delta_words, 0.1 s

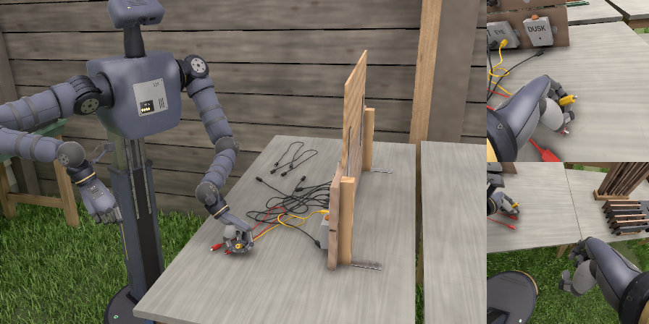R -401 637 1167, 6 90 42, 59 31 -75, 13, tips 18 27 106, 17 67 108, 6 43 74, -10 40 66, -21 39 60. L -49 815 1217, -3 87 -49, -100 -4 -1, 0, tips 19 -40 106, 20 -49 107, 6 -45 62, -10 -42 56, -22 -42 51. Base. Camera 828, -2 38 92, 100 5 0

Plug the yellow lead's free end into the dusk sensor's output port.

R right 0 close 1t500500500i500500500m500500500r500500500l500500500 L right 6 up 37 away 3 tipaway 2 ccw 5 tipleft 9 open 1t500490494i502510493m500500499r500500499l500500500 B500500500
